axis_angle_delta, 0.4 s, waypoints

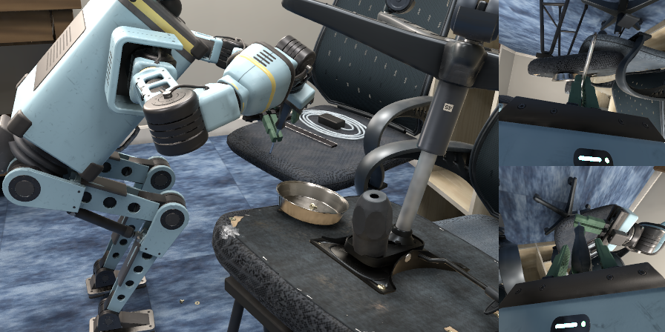R 429 -321 759, 18 59 -79, -54 73 42, 48. L 422 -279 676, 4 -87 -50, 100 5 0, 4. Camera -22 -1484 1227, 27 86 -44, 96 -29 1

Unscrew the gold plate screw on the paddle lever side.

right position: -0.1 1.0 -1.7; rotation: 0.39 -0.86 -0.33 0.1
left position: 0.0 0.0 0.0; rotation: -0.99 -0.11 -0.02 0.2; gripper: 0.0
